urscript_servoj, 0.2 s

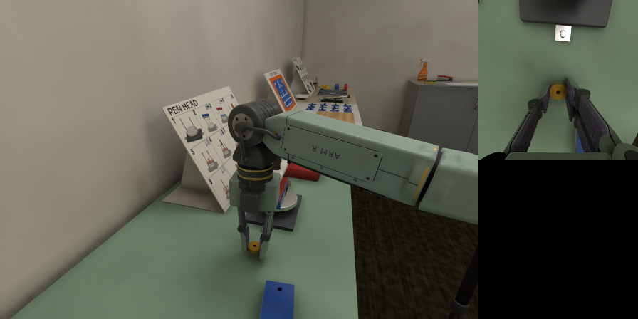R joints -56 93 83 88 87 97 69, 776 118 832, 0 0 -100, -98 19 0, 25. Torso joints 590. Camera 761 541 1186, 9 -92 -38, -100 -9 -2
servoj([-0.9806, 1.6223, 1.4483, 1.5393, 1.5248, 1.6953, 1.1959])
rq_move(202)
set_torso([0.590])

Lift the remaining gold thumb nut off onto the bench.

servoj([-0.9841, 1.6093, 1.4606, 1.5425, 1.5372, 1.6825, 1.2593])
rq_move(255)
